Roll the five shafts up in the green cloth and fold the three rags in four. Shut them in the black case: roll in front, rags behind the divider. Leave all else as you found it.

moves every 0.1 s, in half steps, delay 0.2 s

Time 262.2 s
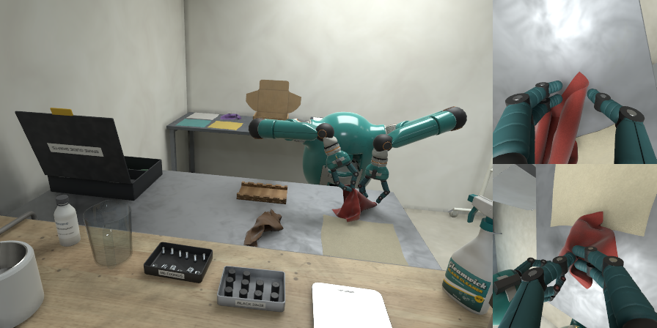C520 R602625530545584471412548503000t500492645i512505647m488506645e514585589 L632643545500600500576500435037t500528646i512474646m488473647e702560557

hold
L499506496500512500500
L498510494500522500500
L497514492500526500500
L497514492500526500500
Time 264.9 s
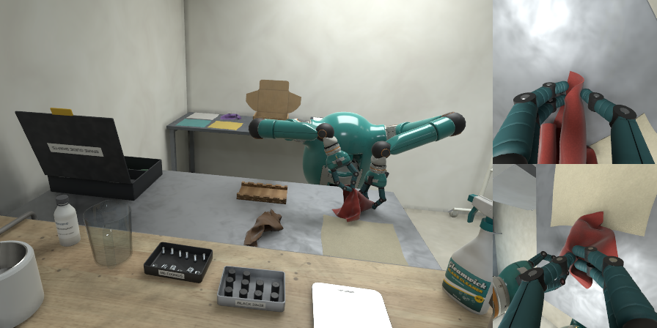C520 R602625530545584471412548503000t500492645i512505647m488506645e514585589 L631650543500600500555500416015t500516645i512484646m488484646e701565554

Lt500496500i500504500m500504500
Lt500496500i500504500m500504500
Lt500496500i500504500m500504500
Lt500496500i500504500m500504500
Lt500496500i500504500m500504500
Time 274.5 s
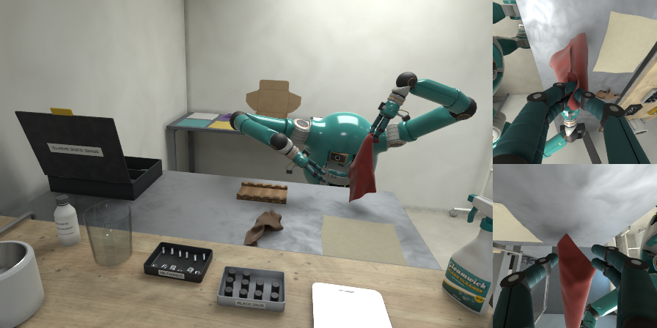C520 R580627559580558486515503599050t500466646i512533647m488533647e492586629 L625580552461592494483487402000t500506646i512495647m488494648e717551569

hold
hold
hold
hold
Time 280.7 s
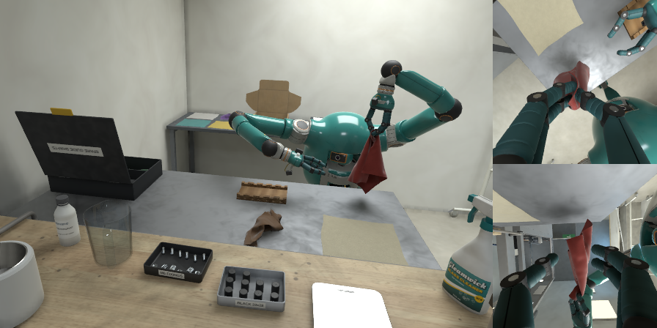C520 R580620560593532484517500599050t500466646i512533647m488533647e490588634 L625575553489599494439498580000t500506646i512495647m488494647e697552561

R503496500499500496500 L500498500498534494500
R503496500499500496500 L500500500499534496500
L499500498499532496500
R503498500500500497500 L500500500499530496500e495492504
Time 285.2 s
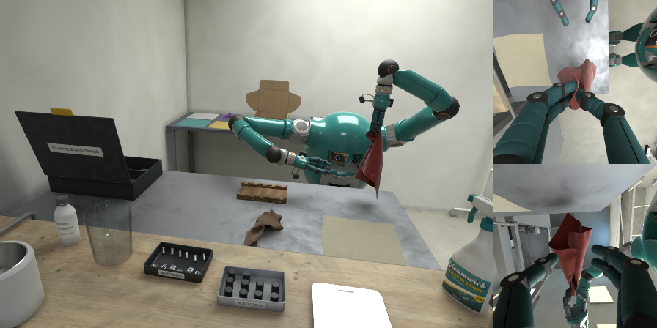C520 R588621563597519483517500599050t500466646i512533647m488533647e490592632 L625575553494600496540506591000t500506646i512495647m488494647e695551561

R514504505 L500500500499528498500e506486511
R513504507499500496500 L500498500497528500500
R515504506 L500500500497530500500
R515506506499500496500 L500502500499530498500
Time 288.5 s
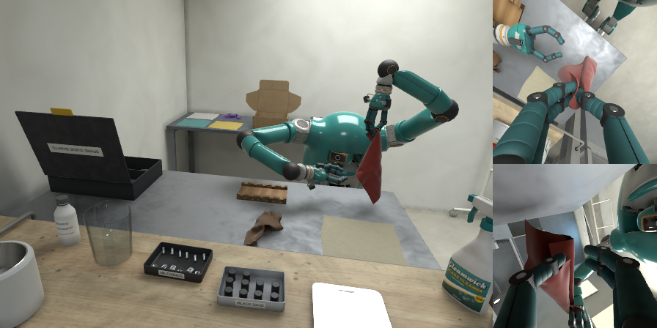C520 R602625558595514526477479595027t500478645i512521647m488523646e502603601 L625575553494600496592507539000t500506646i512495647m488494647e694553560

R512504476514472505500t500499500
R511502479514474505500
R511502479512474503500
R510502480511476501500
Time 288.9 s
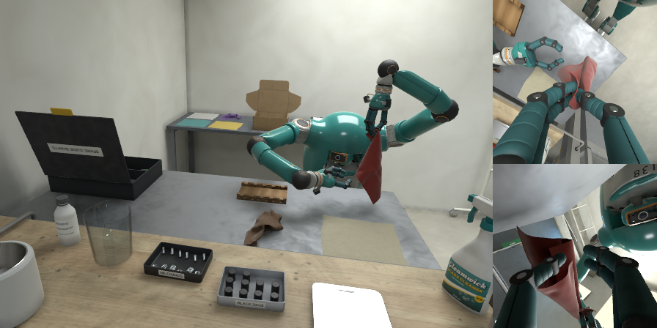C520 R605626553585513551455466583026t500478646i512520647m488521646e518606584 L625575553494600496592507539000t500506646i512495647m488494647e694553560

R508504484510480503500
R507502487508486504500
R504500492504492502500
hold
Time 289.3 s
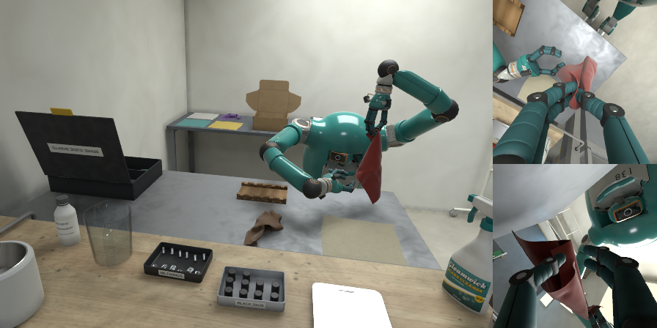C520 R606626549575510565443459572026t500478646i512520647m488521646e530608576 L625575553494600496592507539000t500506646i512495647m488494647e694553560

hold
R500500500500500500500
R503500500
R512500499
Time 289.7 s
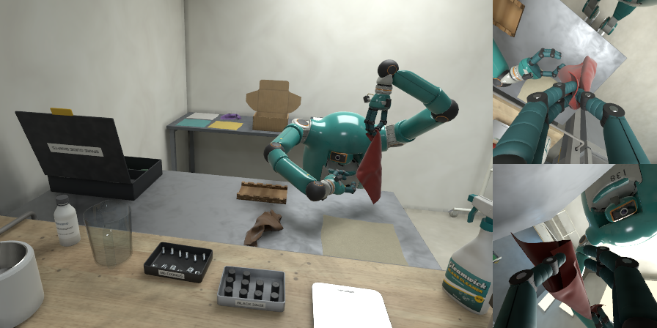C520 R606626548574509567442458570026t500478646i512520647m488521646e531608576 L625575553494600496592507539000t500506646i512495647m488494647e694553560

R519500498
R525500496
R529500495e520496490
R533500494e523494487
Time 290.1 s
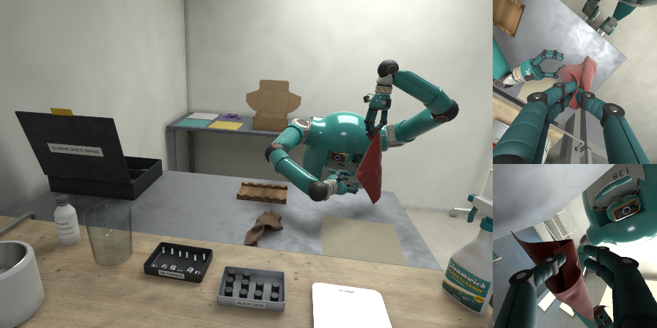C520 R610626548574509567442458570026t500478646i512520647m488521646e534609574 L625575553494600496592507539000t500506646i512495647m488494647e694553560

R533500494
R531500494
R529498495
R525500496
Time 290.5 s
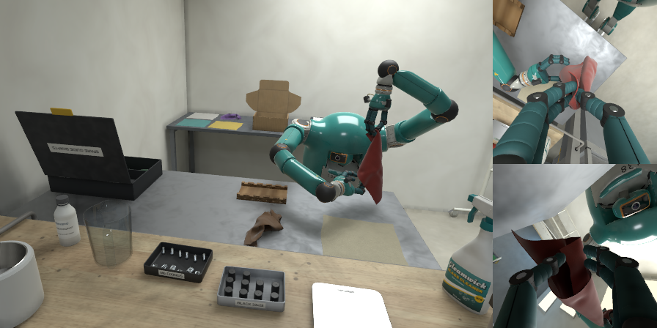C520 R617626547574509567442458570026t500478646i512520647m488521646e539608572 L625575553494600496592507539000t500506646i512495647m488494647e694553560

R520500497
R513500497
hold
hold
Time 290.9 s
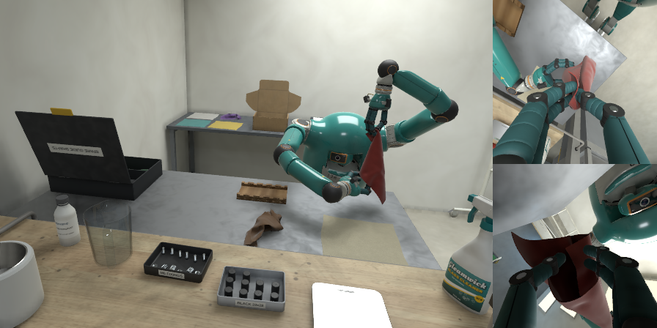C520 R621626546574509567442458570026t500478646i512520647m488521646e542609571 L625575553494600496592507539000t500506646i512495647m488494647e694553560

hold
hold
hold
hold
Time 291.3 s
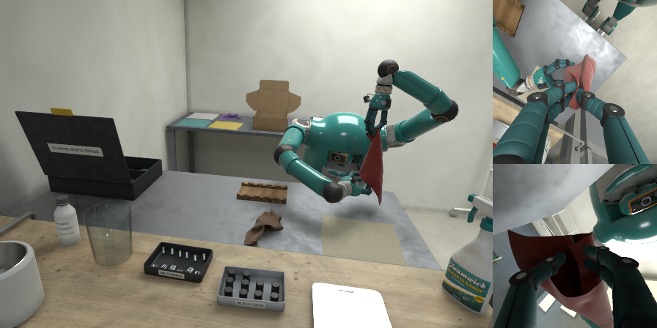C520 R621626546574509567442458570026t500478646i512520647m488521646e542609571 L625575553494600496592507539000t500506646i512495647m488494647e694553560

hold
hold
hold
hold
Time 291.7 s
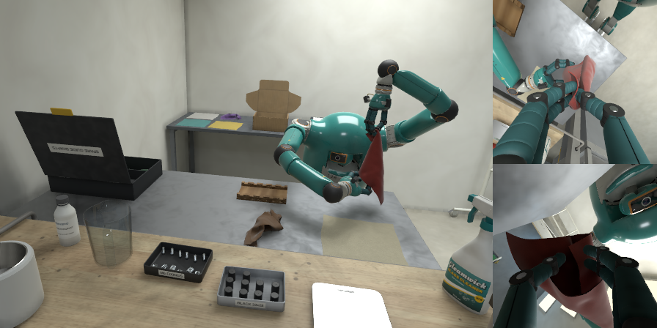C520 R621626546574509567442458570026t500478646i512520647m488521646e542609571 L625575553494600496592507539000t500506646i512495647m488494647e694553560

hold
hold
hold
hold
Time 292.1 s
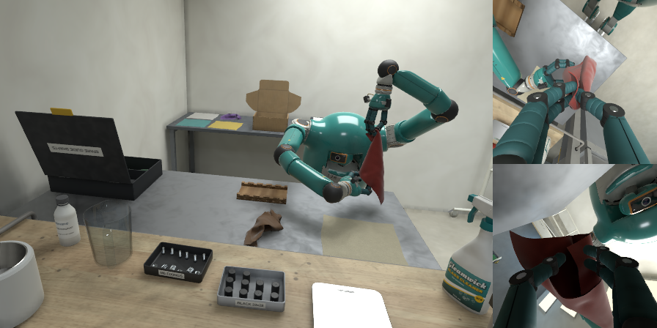C520 R621626546574509567442458570026t500478646i512520647m488521646e542609571 L625575553494600496592507539000t500506646i512495647m488494647e694553560

hold
hold
hold
hold
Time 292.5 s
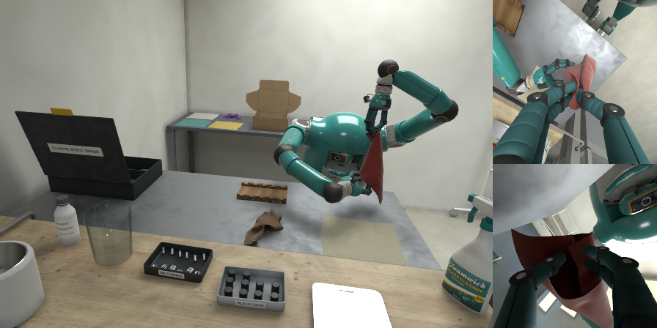C520 R621626546574509567442458570026t500478646i512520647m488521646e542609571 L625575553494600496592507539000t500506646i512495647m488494647e694553560

hold
hold
hold
hold
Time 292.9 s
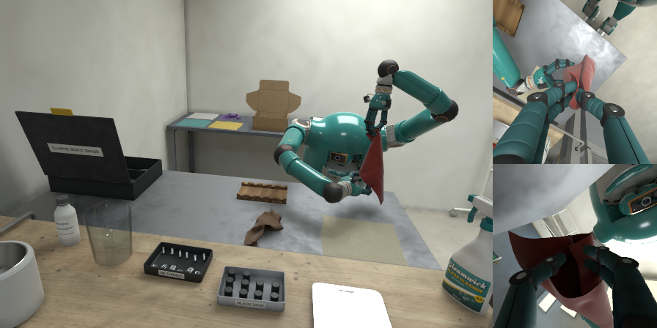C520 R621626546574509567442458570026t500478646i512520647m488521646e542609571 L625575553494600496592507539000t500506646i512495647m488494647e694553560

hold
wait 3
R507502505
R513502510
R515502513
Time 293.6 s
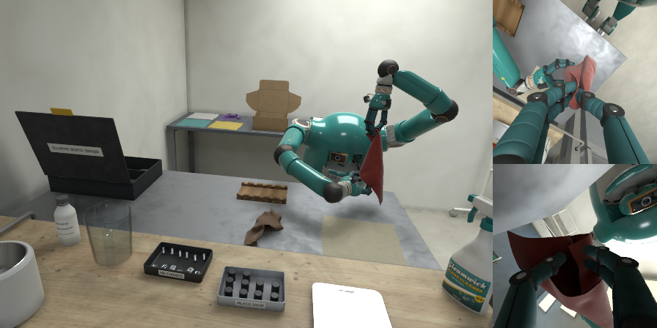C520 R622626546574509567442458570026t500478646i512520647m488521646e542609571 L625575553494600496592507539000t500506646i512495647m488494647e694553560

R517502515
R515504513
R513502510
R507500505
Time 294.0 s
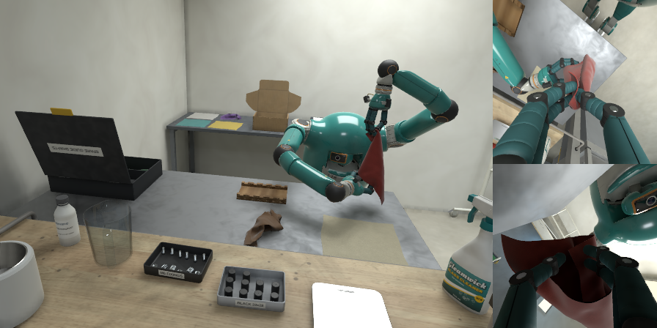C520 R625627549574509567442458570026t500478646i512520647m488521646e541609571 L625575553494600496592507539000t500506646i512495647m488494647e694553560

R502500503
hold
hold
hold
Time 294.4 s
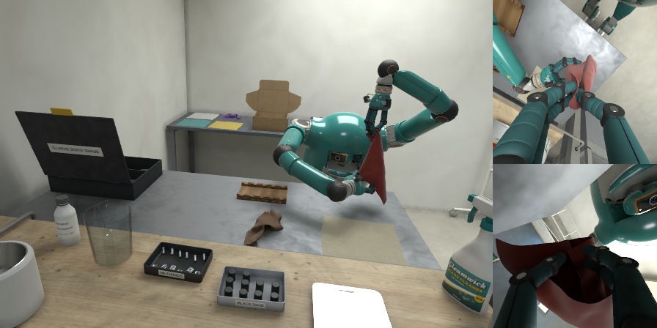C520 R626627550574509567442458570026t500478646i512520647m488521646e541609571 L625575553494600496592507539000t500506646i512495647m488494647e694553560

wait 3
Rt500502500i500498500m500499500
R498498501t500505500i500495500m500496500
R497498502t500505500
R497498502t500505500i500495500m500496500
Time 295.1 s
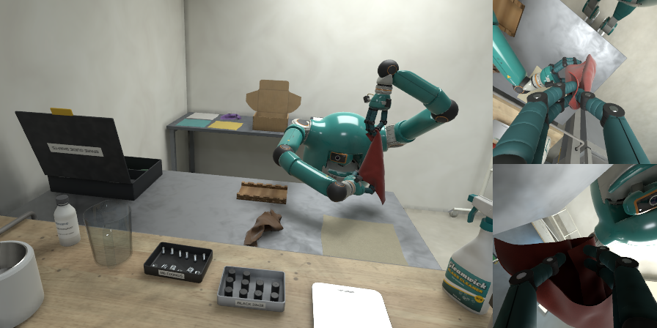C520 R626627550574509567442458570025t500479646i512520647m488521646e541609571 L625575553494600496592507539000t500506646i512495647m488494647e694553560

Rt500505500i500495500m500496500
R498498504t500505500i500495500m500496500
R498498504t500505500i500495500m500496500
R497498502t500505500i500495500m500496500
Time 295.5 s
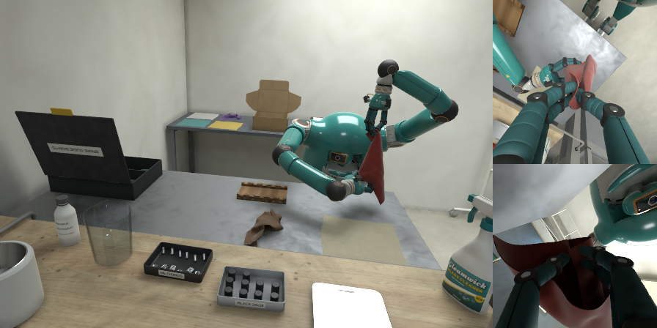C520 R626626550574509567442458570013t500485646i512514647m488516646e540609572 L625575553494600496592507539000t500506646i512495647m488494647e694553560

R497498502t500505500i500495500m500496500
Rt500505500i500495500m500496500
R498498504t500505500i500495500m500496500
Rt500505500i500495500m500496500
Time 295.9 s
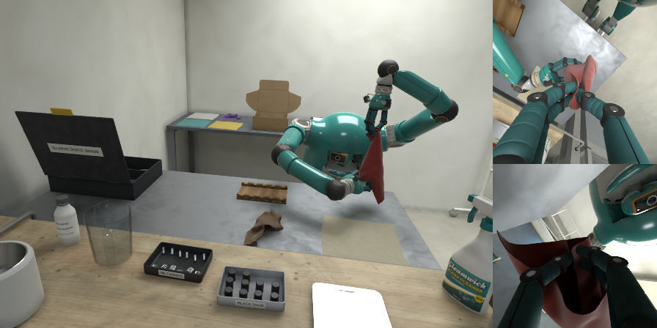C520 R625626551574509567442458570002t500491646i512508647m488511646e539609572 L625575553494600496592507539000t500506646i512495647m488494647e694553560

Rt500506499i500494499m500495500
Rt500506499m500495500
Rt500502499m500494500
Ri500497499m500493500
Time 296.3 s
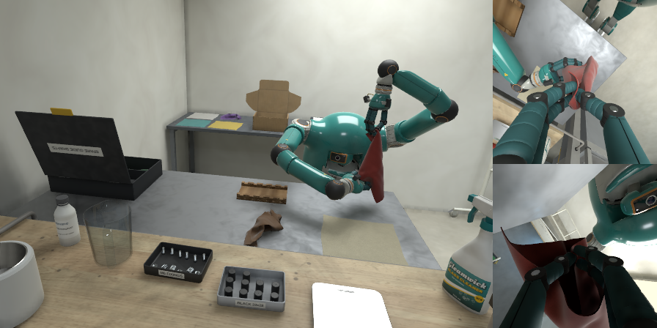C520 R625626552574509567442458570000t500494647i512506648m488508647e538609572 L625575553494600496592507539000t500506646i512495647m488494647e694553560

Rt500504498i500496498m500495499
Rt500508496i500494497m500496497
Rt500512495i500491496m500494496
hold
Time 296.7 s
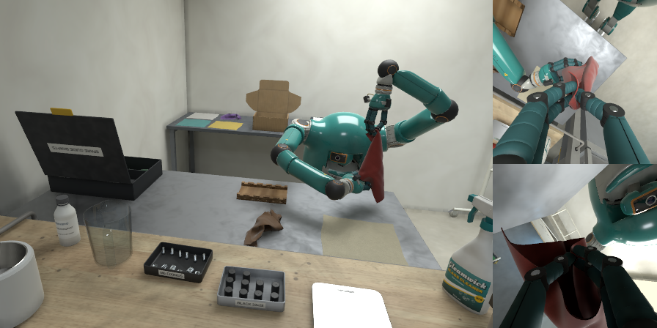C520 R625626552574509567442458570000t500493646i512505648m488506647e538609572 L625575553494600496592507539000t500506646i512495647m488494647e694553560

hold
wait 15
R494496499498504501500 L500500500501490502500
R489494499496508501500 L500500500501480502500
R484492500493510501500 L500500500501474502500
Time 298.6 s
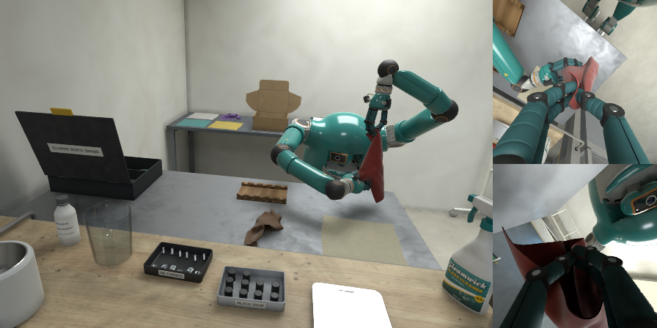C520 R625626552574510566443458570000t500494646i512505648m488506647e538608572 L625575553494600496591507541000t500506646i512495647m488494647e694553560

R483492501493510501500 L500500500501472502500e505490506
R484490500493512501500 L500502500501470502500
R483490498493514501500 L500502500503468500500
R480490498491514502500 L500502500503464500500
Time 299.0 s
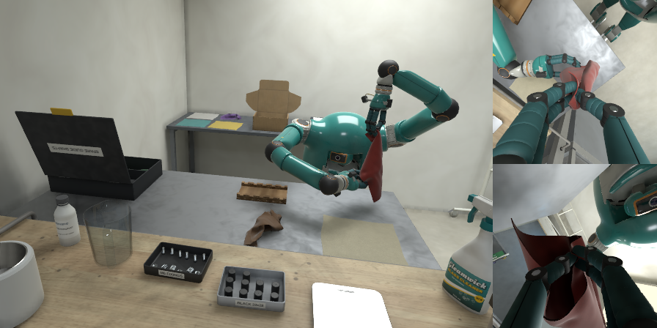C520 R621624551579513559449462577000t500494646i512505648m488506647e531606576 L625575553494600495580508559000t500506646i512495647m488494647e695551561

R479488499491514502500 L500500500501464502500
R480488500492514503500 L500500500501464502500
R482490499492514503500 L500502500502462503500
R482488499491514502500 L500502500502464503500e506490508
